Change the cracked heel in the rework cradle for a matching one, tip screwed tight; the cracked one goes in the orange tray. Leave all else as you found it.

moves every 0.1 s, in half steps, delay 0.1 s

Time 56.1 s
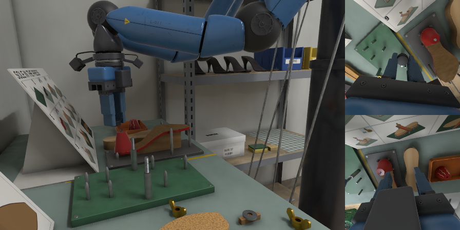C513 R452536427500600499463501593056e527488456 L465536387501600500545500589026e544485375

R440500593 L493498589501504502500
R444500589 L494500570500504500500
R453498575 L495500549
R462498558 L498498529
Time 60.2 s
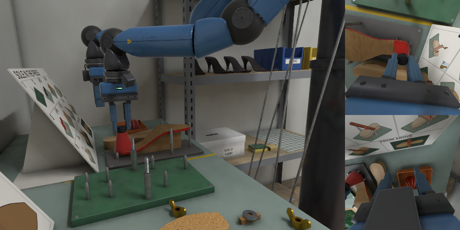C513 R434536455500600500463500593056e513481466 L463546408500600501406500466026e540480385

R500500500 L500502500500616500500
L499502498500618500500
L499502498500618500500
R500500500 L499502498500616500500
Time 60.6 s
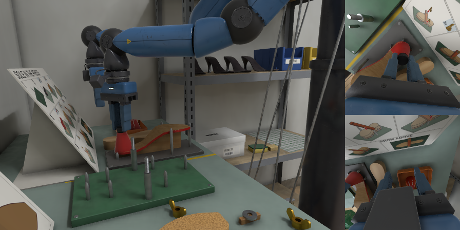C513 R434536455500600500463500593056e513481466 L463546408500600500421500562026e540480385

L500502500500616500500
L500502500500608500510
L500502500500566500500
L500502500500522500500
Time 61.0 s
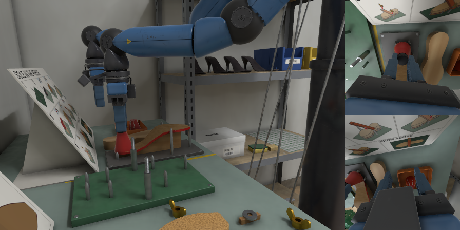C513 R434536455500600500463500593056e513481466 L463546408500600500486500599026e539480385

L500502500500504500500
hold
hold
hold
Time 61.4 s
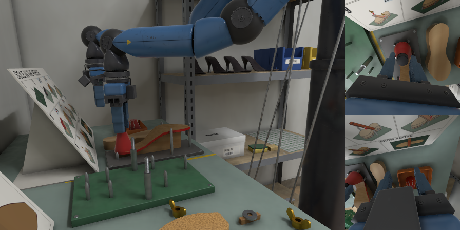C513 R434536455500600500463500593056e513481466 L463547408500600500507500600036e540480385

L500498500
hold
hold
L500500500500450500500
L500500500500400500500
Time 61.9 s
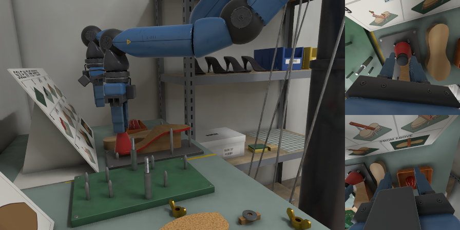C513 R434536455500600500463500593056e513481466 L463547408500600500501500600036e539480385

L500498500500386500500
L500498500500384500500
L502500499500382500500
L502500499500384500500
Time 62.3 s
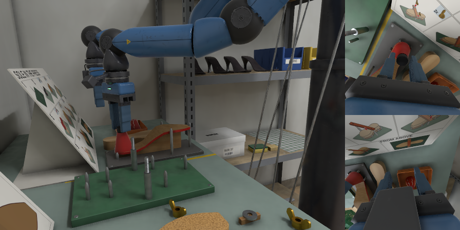C513 R434536455500600500463500593056e513481466 L463547408500600500423500564036e539480385

L500500500500384500500
L500500500500384500500
L500498500500384500500
L501498502500384500500
